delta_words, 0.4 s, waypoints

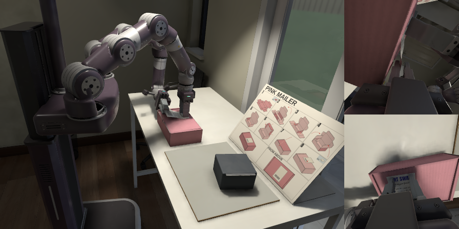R 80 529 1047, 1 100 0, 29 0 -96, 40. L -12 516 1039, 23 11 -97, 23 -97 -5, 14. Base. Camera 1433, 2 46 89, 100 -4 0

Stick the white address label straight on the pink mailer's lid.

R down 6 near 1 tipaway 0 open 1 L left 8 B500500500
